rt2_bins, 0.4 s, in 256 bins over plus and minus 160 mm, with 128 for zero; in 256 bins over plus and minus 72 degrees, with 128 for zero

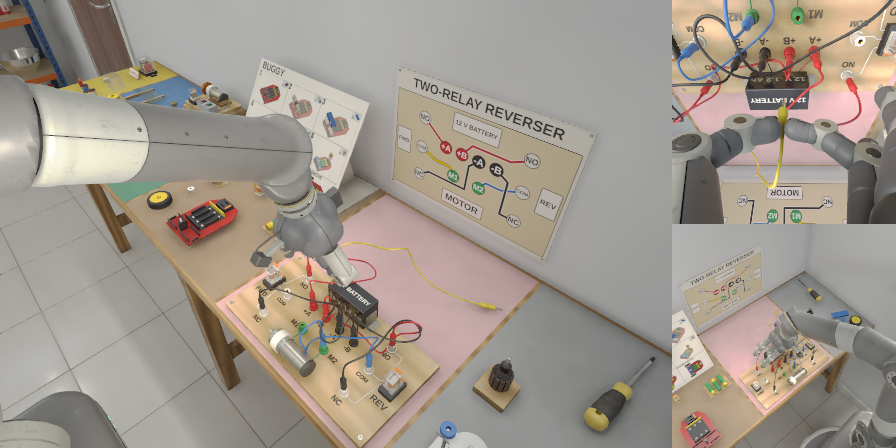R 560 -9 1002, 27 -4 -96, 14 99 -1, 2, tips 0 -14 159, 30 95 176, 0 10 161, -30 95 176. Base. Camera 212 -388 1553, 52 54 -66, 70 -72 -3

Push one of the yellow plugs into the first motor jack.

0 81 144 118 127 118 120 255 128 128 128 128 128 128 128 128 128 128 128 128 128 128 128
